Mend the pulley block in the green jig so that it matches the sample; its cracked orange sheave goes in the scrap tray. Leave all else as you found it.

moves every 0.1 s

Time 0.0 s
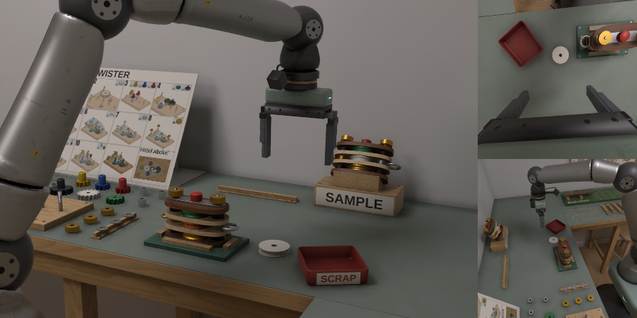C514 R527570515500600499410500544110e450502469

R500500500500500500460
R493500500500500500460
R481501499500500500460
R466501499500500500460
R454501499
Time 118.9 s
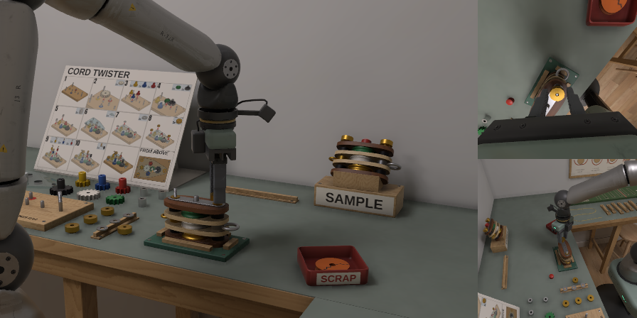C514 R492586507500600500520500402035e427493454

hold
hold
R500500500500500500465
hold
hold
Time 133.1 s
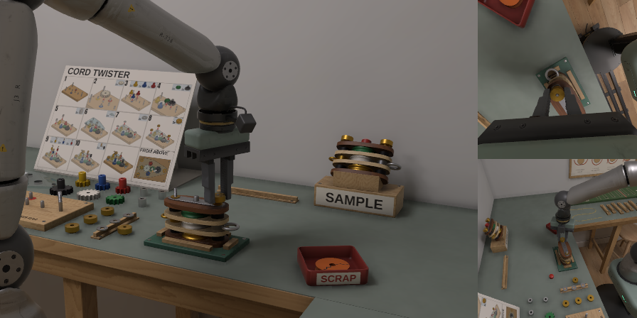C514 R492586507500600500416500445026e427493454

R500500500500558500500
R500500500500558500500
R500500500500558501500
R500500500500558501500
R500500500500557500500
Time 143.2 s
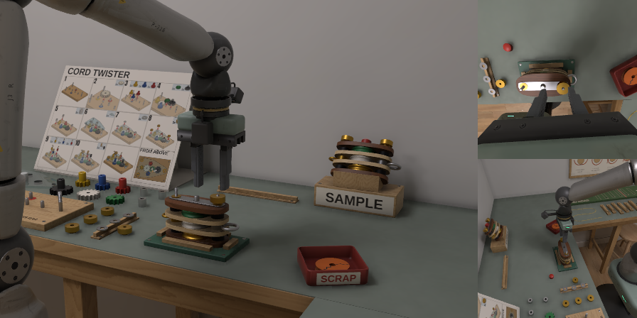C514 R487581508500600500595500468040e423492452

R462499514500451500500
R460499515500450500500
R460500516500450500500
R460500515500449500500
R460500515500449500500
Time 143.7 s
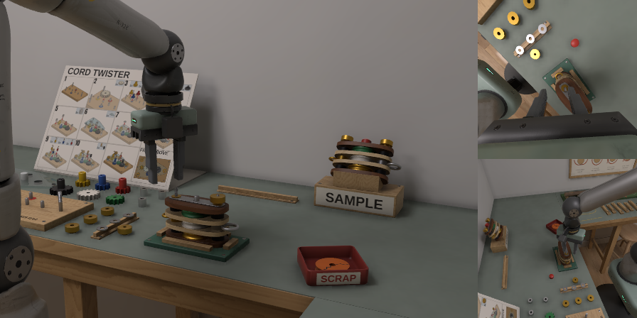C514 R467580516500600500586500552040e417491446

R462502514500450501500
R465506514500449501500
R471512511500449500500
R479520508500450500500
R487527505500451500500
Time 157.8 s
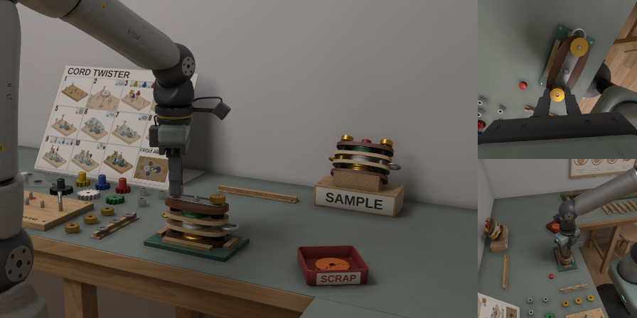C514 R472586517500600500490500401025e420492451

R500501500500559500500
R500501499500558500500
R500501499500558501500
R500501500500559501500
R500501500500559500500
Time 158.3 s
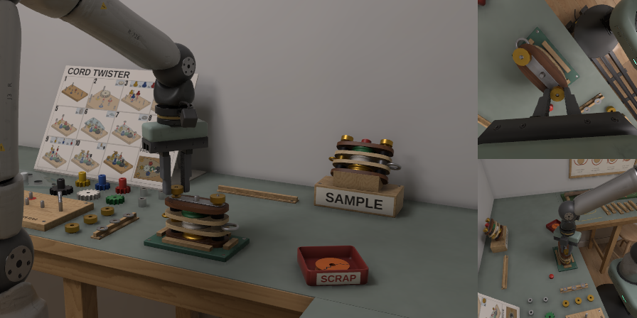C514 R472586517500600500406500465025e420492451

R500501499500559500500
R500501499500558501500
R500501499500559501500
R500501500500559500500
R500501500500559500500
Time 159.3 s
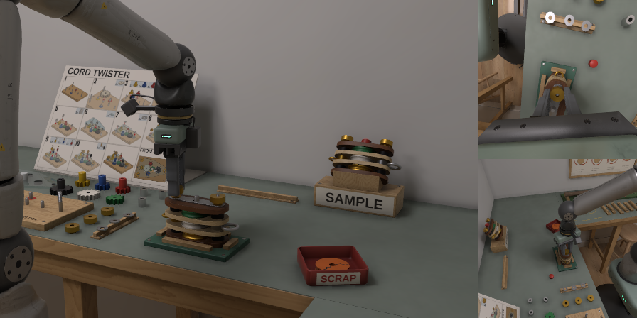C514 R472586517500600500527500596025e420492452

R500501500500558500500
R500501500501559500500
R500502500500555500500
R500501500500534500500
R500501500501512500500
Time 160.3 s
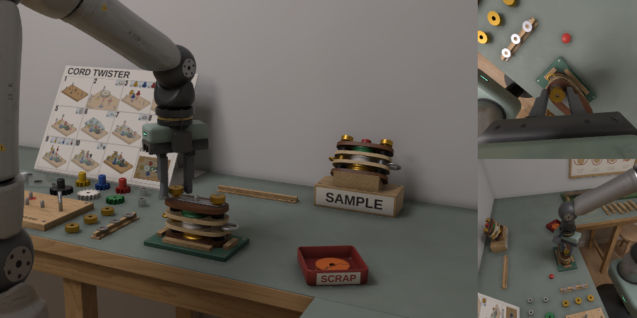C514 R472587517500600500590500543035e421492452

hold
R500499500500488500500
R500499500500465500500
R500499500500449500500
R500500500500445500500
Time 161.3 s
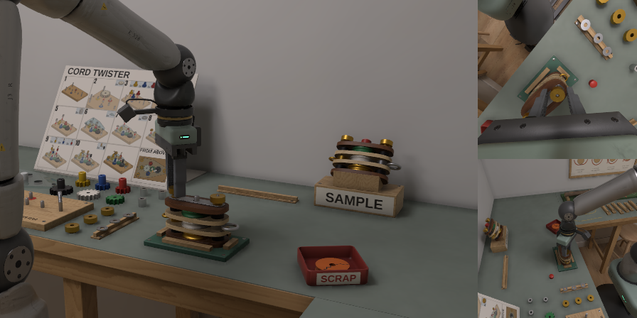C514 R472586516500600500461500592035e421492452

R500500500500444500500
R500500500500444500500
R500500500500444500500
R500500500500444500500
R500500500500444500500
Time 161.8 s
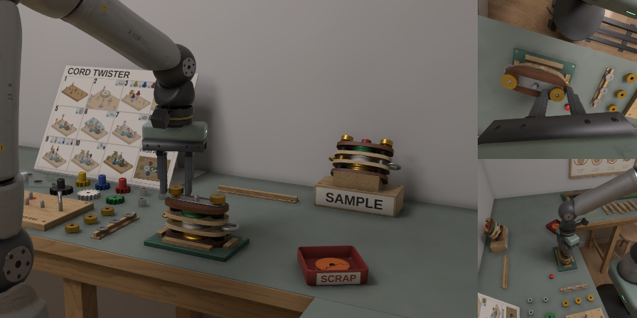C514 R472586517500600500400500510035e421492452

R500500500500444500500
R500500499501444500500
R500500499501445500500
R500500500500445499500
R500500501500444499500
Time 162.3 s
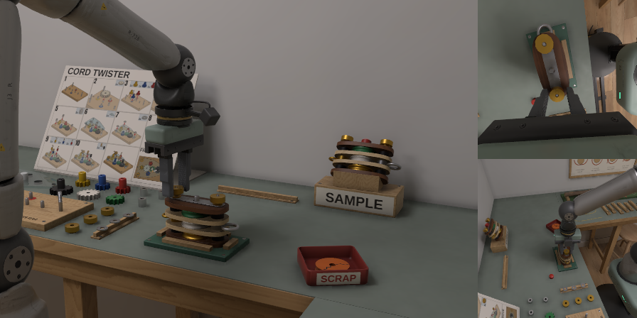C514 R472586516500600500453500412035e420492451

R500500500500444500500
R501500500500444500500
R500500500500444500500
R500499500500457500500
R500500500500480500500
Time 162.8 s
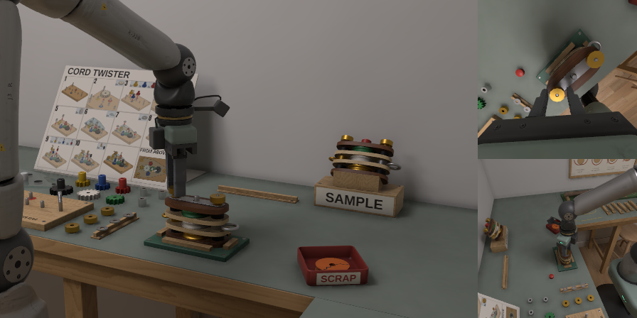C514 R472586516500600500541500409035e420492451

R500500500
hold
hold
R500500500500500500465
hold
hold
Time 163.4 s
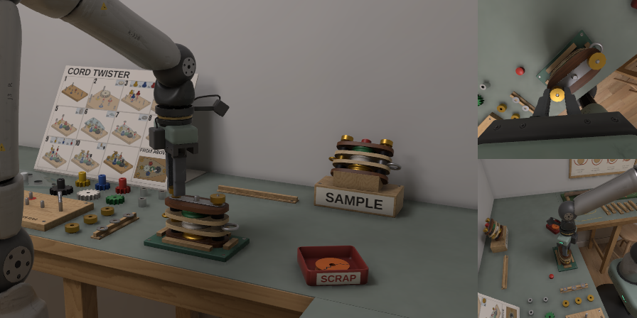C514 R472586516500600500542500409025e420492451

hold
R500500500500513500500
R500500500500537500500
R500500500500553500500
R500500500500557500500
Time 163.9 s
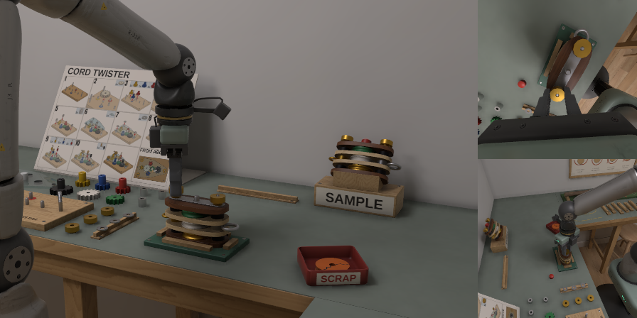C514 R472586516500600500496500400025e420492451

R500500500500557500500
R500500500500557500500
R500500500500558500500
R500500500500558500500
R500500500500558500500
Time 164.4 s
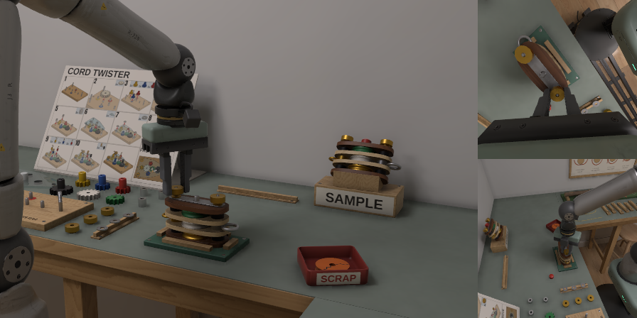C514 R472586517500600500409500458025e420492451

R500500500500558500500
R500500500500558500500
R500500500500558500500
R500500500500558501500
R500500500500557501500
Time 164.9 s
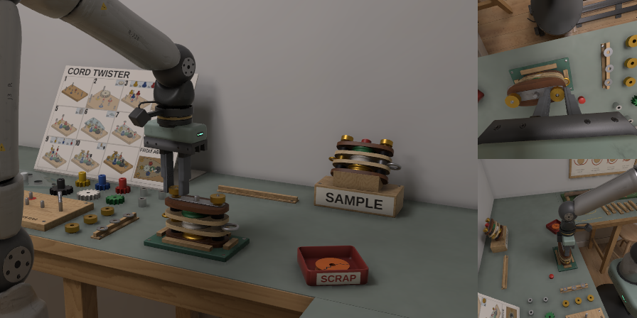C514 R472586517500600500422500563025e420492451

R500500500500558500500
R500500500500558500500
R500500500500558501500
R500501500500558500500
R500501500500558500500
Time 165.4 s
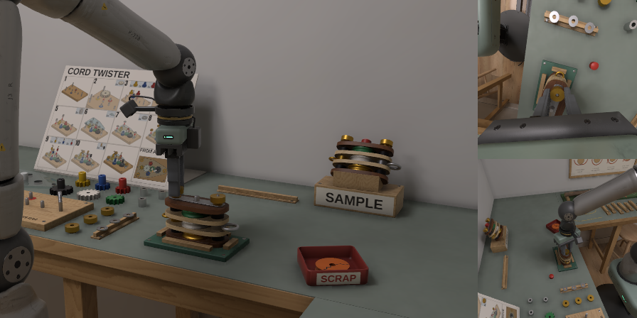C514 R472586517500600499522501598025e421492452

R500501500501557500500
R500501500501558500500
R500501500500558500500
R500501500500544500500
R500500500501521500500
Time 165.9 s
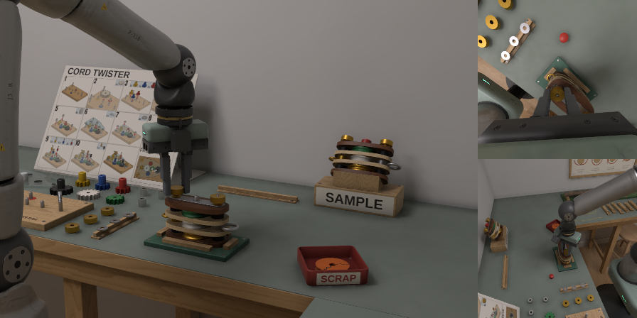C514 R472586516500600500595500533025e421492452

hold
hold
R500501500500500500510
hold
hold
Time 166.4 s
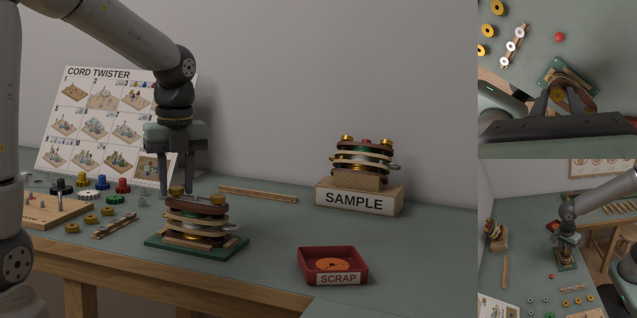C514 R472587516500600500596500528035e421492452

hold
R500499500500496500500
R500499500500476500500
R500500500500455500500
R500500500500446500500
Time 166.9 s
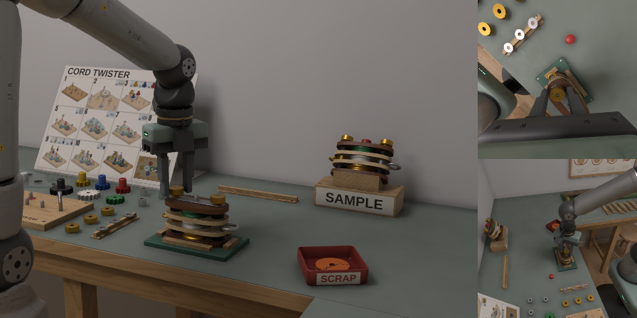C514 R472586516500600500580500560035e420492451

R500500500500444500500
R500500500500444500500
R500500500500444500500
R500500500500444500500
R500500500500444500500
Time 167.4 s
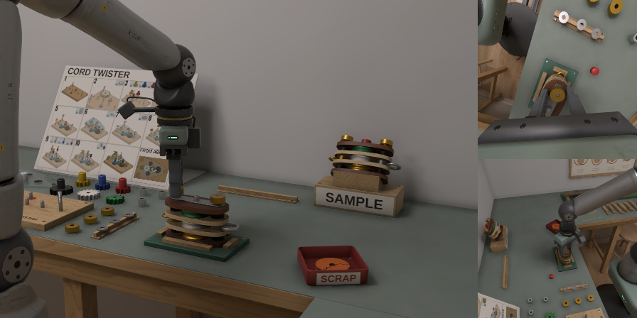C514 R472586516500600500486500599035e420492451

R500500500500444500500
R500500500500444500500
R500500500500445500500
R500500500500445500500
R500500500500444500500
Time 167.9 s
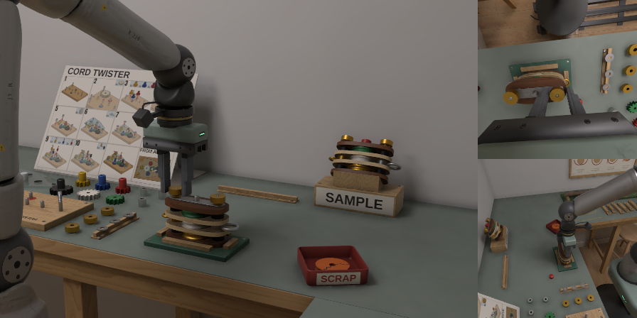C514 R472586516500600500407500536035e420492451

R500500500500444500500
R500500500500444500500
R500500500500444500500
R500499500500444500500
R500499500500444500500
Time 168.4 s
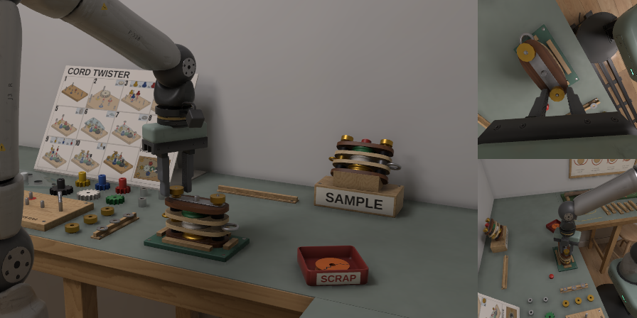C514 R472586516500600500418500443035e421492452

R500500500501444500500
R500500500501444500500
R500500500500444499500
R500500500500448499500
R500500500500468500500
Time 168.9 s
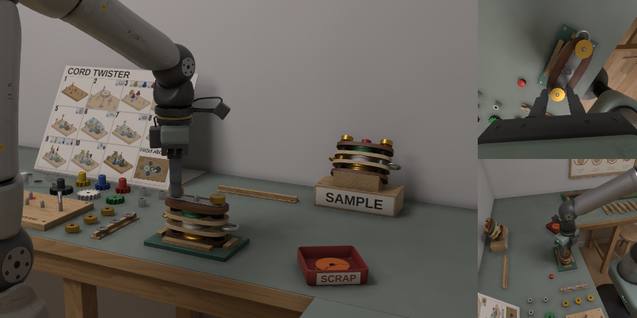C514 R472586517500600500519500402035e420492451

R500500500500489500500
R500500500
hold
R500500500500500500465
hold
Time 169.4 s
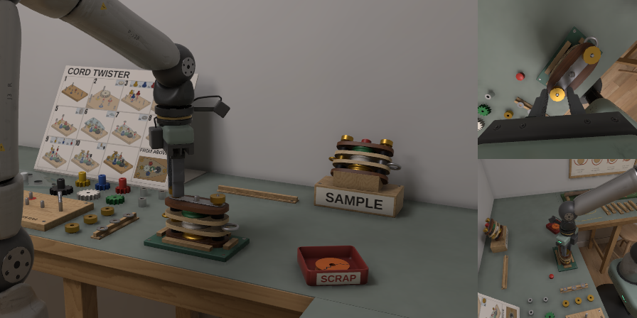C514 R472586516500600500529500404034e420492451

hold
hold
R500500500500505500500
R500500500500525500500
R500500500500546500500
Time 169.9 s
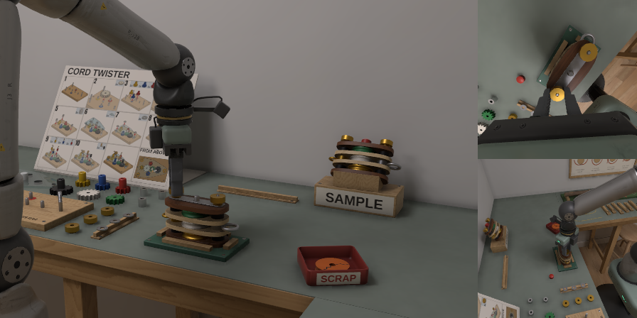C514 R472586516500600500512500401025e420492451

R500500500500556500500
R500500500500558500500
R500500500500558500500
R500500500500558500500
R500500499500557500500
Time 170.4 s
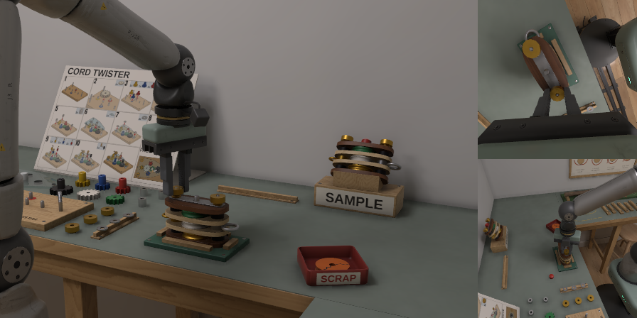C514 R472586517500600500418500443025e420492451

R500500499500557500500
R500500499500558500500
R500500500500558501500
R500500500500558501500
R500500500500558500500
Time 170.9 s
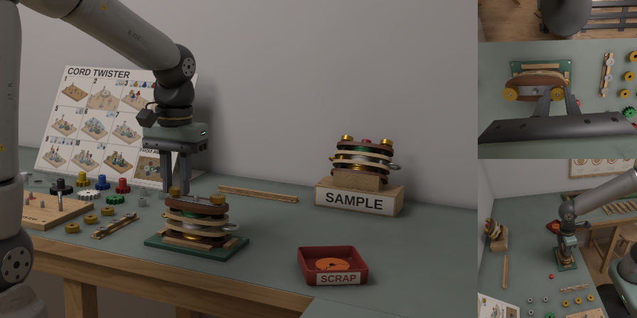C514 R472586516500600500412500548025e420492451

R500500500500558500500
R500500500500558500500
R500500500500557500500
R500500500500557500500
R500500500500558500500
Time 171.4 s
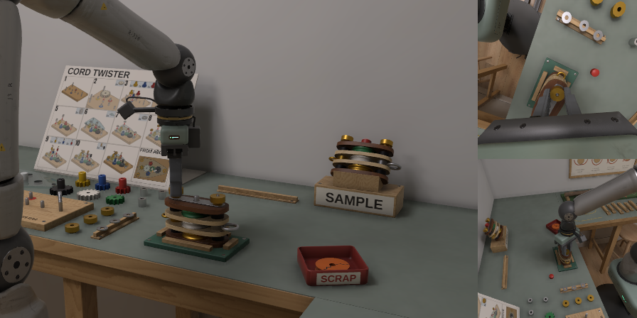C514 R472586516500600500503500600025e420492451

R500500500500558500500
R500501500500558500500
R500501500500558500500
R500501501500558500500
R500501501501558500500
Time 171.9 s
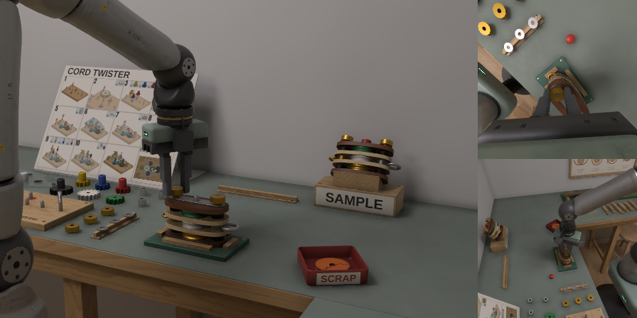C514 R472586516500600499591500541025e421492452

R500501501501557500500
R500501500500554500500
R500501500500533500500
R500500500500511500500
R500500500500502500500
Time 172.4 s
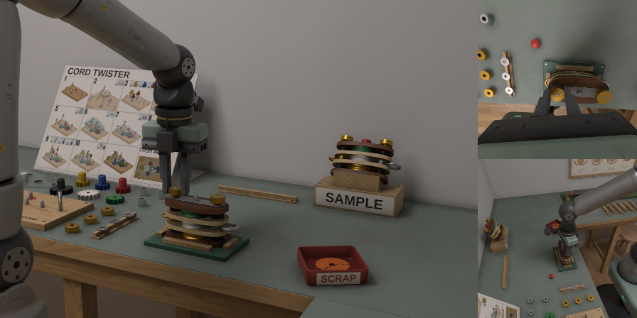C514 R472586516500600500595500470025e420492451

hold
hold
R500500500500500500510
hold
hold
hold
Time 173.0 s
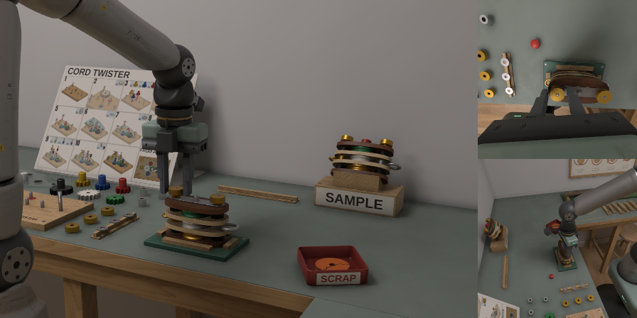C514 R472586516500600500595500469035e420492451

R500500500500496500500
R500500500500476500500
R500500500500456500500
R500500500500447500500
R500500500500445500500
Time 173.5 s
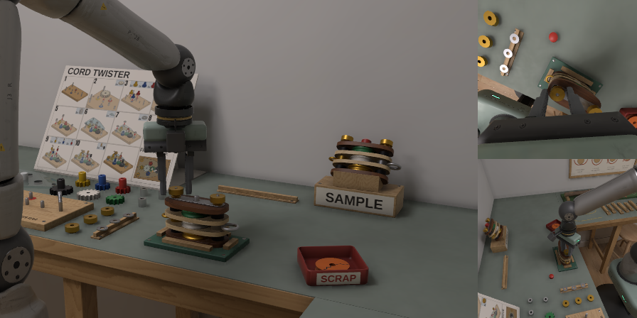C514 R472586516500600500597500525035e420492451

R500500500500444500500
R500500500500444500500
R500500500500445500500
R500500500500445500500
R500500500500445500500
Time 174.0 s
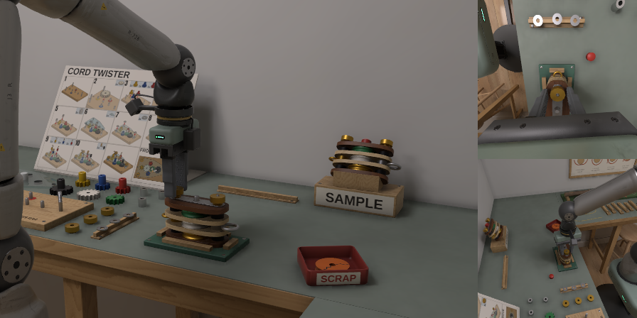C514 R472586516500600500526500597035e420492451

R500500500500445500500
R500500500500445500500
R500500500500445500500
R500500500500445500500
R500500500500445500500
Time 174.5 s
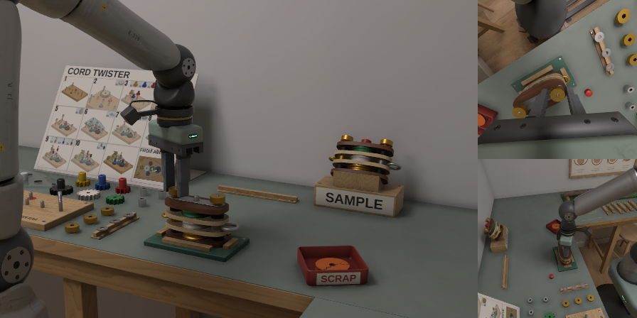C514 R472586516500600500428500570035e420492451

R500501500500445500500
R500501500500445500500
R500500500500445500500
R500499500500445499500
R500500500500445499500
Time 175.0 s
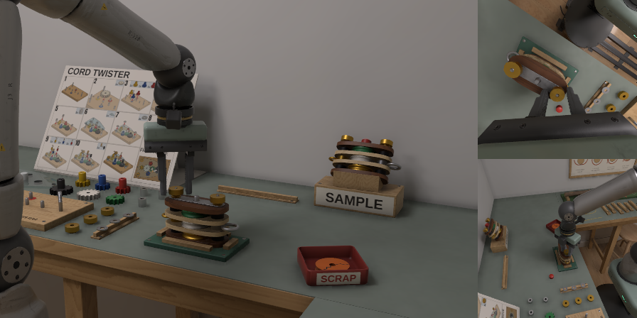C514 R472586516500600500404500472035e420492451

R500500500500445500500
R500500500500445500500
R500500500500445500500
R500500500500444500500
R501500500500445500500
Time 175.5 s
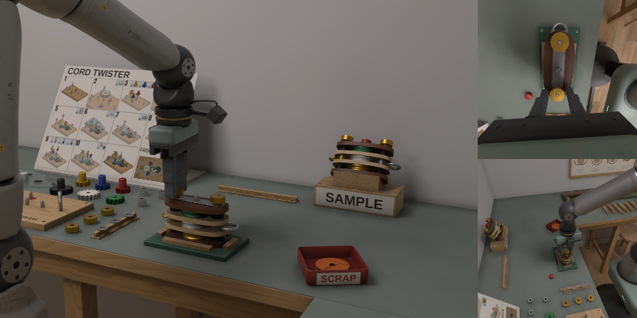C514 R472587516500600500477500403035e420492451

R500500500500445500500
R500500500500449500500
R500500500501469500500
R500500500501489500500
R500500500500498500500
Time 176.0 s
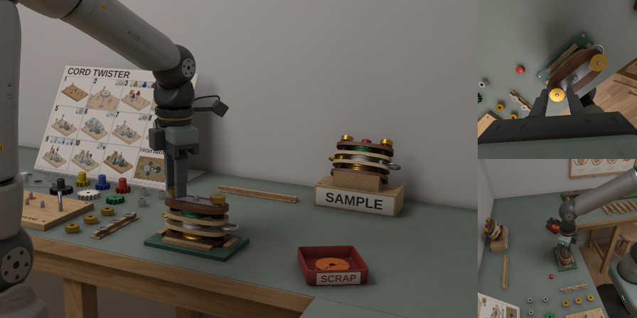C514 R472587516500600500546500411035e420492451

hold
R500500500500500500465
R500500500
hold
hold
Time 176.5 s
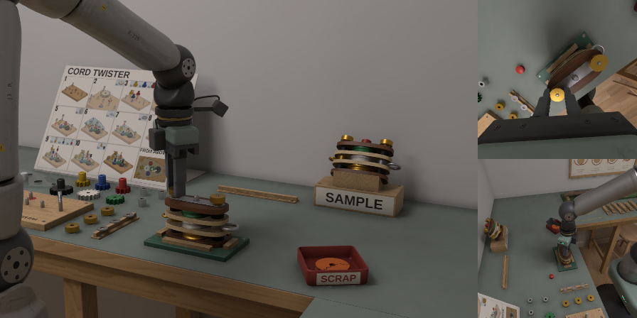C514 R472587516500600500546500411025e420492451

R500500500500505500500
R500500500500525500500
R500500500500546500500
R500500500500556500500
R500500500500557500500
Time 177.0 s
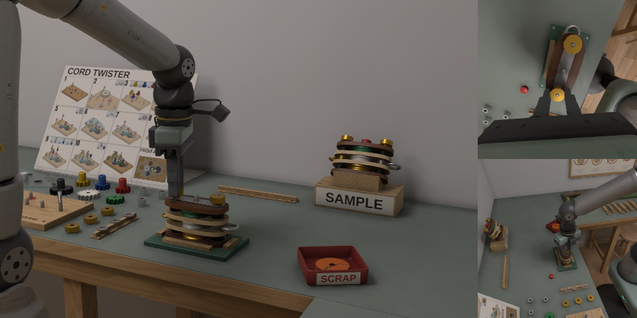C514 R472587516500600500478500402025e420492451

R500500500500558500500
R500500500500558501500
R500500500500558501500
R500500500500558500500
R500500500500558500500
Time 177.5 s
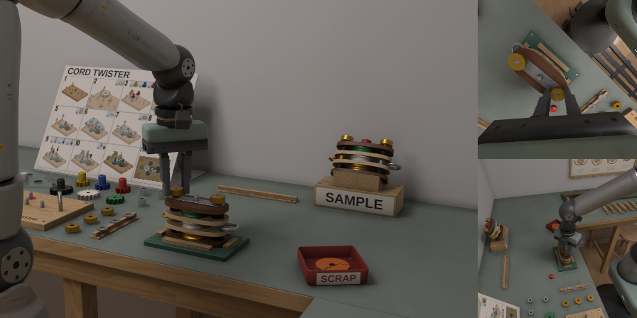C514 R472587516500600500403500476025e420492451

R500500500500558501500
R500500500500558501500
R500500500500558501500
R500500500500558501500
R500500500500558501500
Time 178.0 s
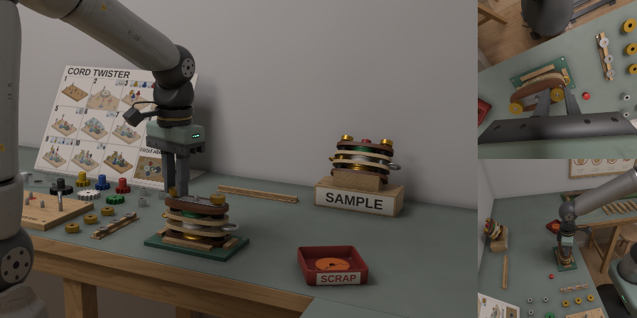C514 R472587516500600500435500576025e420492451

R500500500500557501500
R500500500500558501500
R500500500500558501500
R500500500500558500500
R500500500500558500500
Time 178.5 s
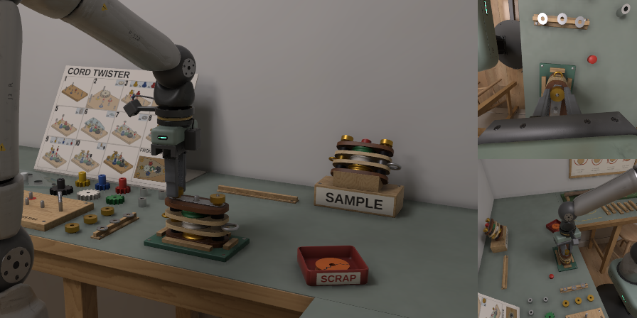C514 R472587516500600499539501592025e421492452

R500500500501558500500
R500500500501557500500
R500500500500557500500
R500500500500558500500
R500500500500554500500
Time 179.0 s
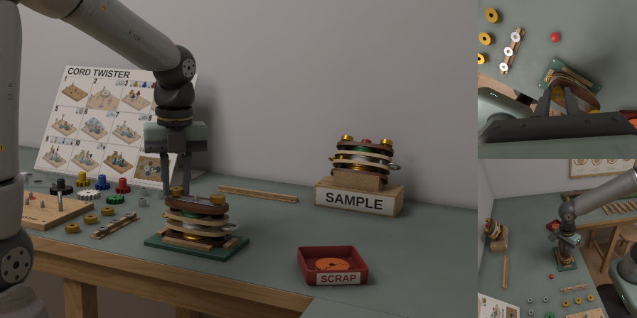C514 R472587516500600500600500508025e421492452

R500500500500533500500
R500500500500511500500
hold
hold
R500500500500500500510
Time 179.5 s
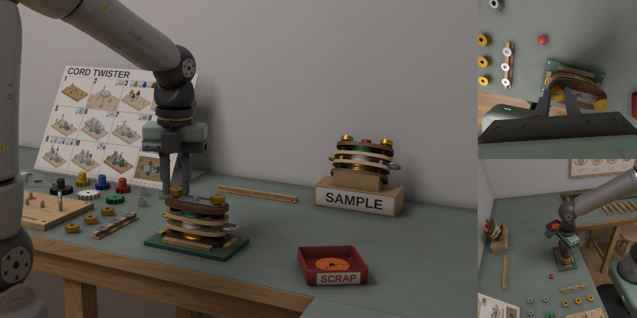C514 R472587516500600500599500488030e421492452

hold
R500500500500496500500
R500500500500477500500
R500500500500456500500
R500500500500446500500
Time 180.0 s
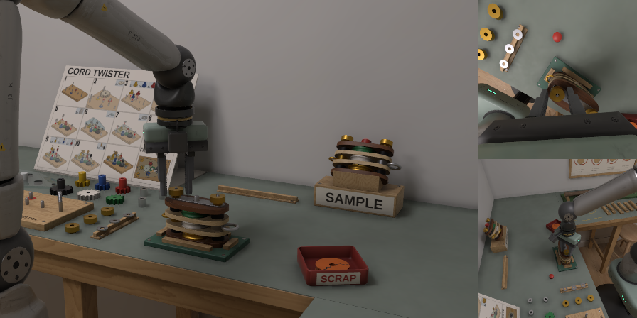C514 R472587516500600500594500533035e421492452

R500500500500445500500
R500500500501445500500
R500500500501445500500
R500500500500445500500
R500500500500445500500
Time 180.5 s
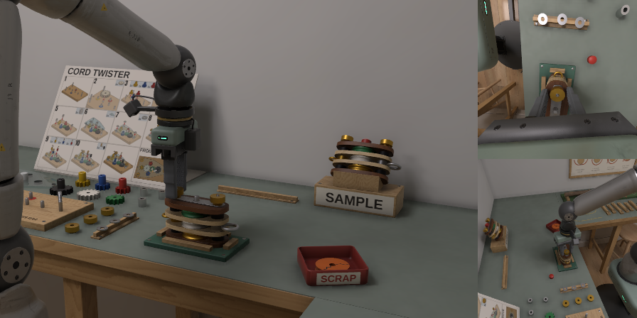C514 R472587517500600500518500598035e421492451

R500500500500445500500
R500500500500445499500
R500500500500445499500
R500500500500444500500
R500500500500444500500
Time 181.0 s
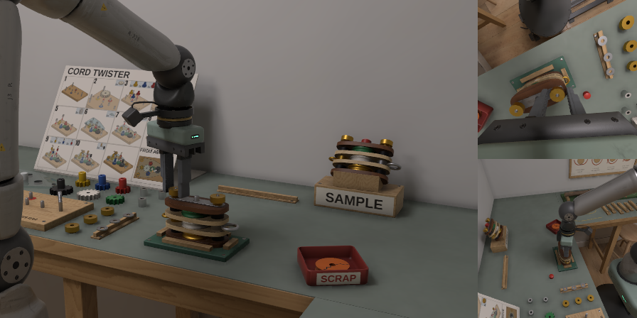C514 R472587517500600500423500563035e420492451

R500500500500445500500
R500500500500445500500
R500500500500445500500
R500500500500445499500
R500500500500445499500
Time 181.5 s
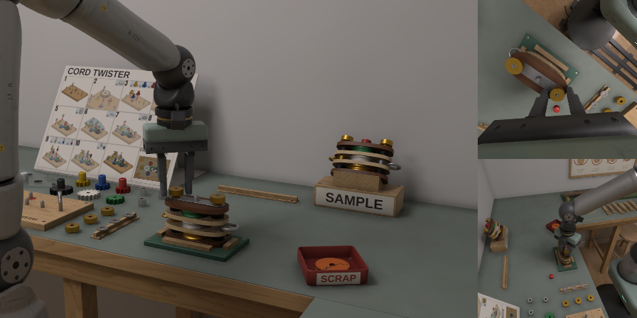C514 R472587516500600500407500464035e420492451

R500500500500445500500
R500500500500445500500
R500500500500445500500
R500500500500445500500
R500500500500445500500
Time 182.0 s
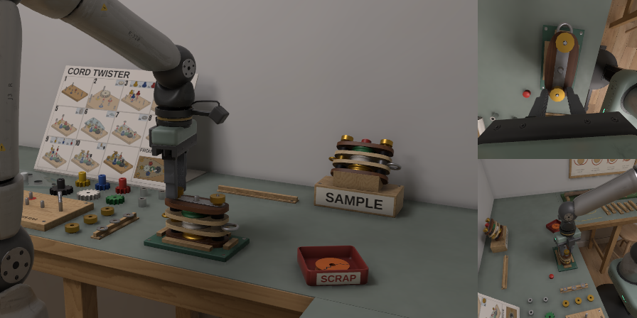C514 R472587516500600500485500401035e421492452

R500500500500445500500
R500500500500444500500
R500500500501448500500
R500500500501468500500
hold
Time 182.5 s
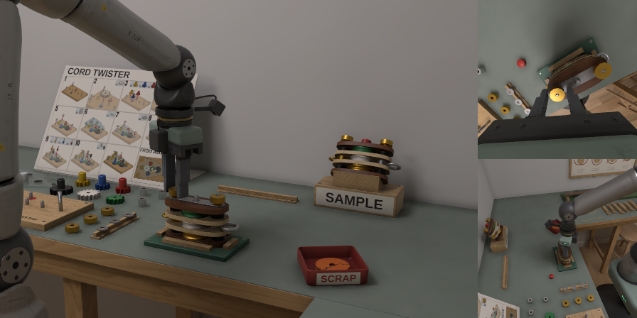C514 R472587516500600500562500421035e420492451

hold
hold
R500500500500500500465
hold
hold
hold
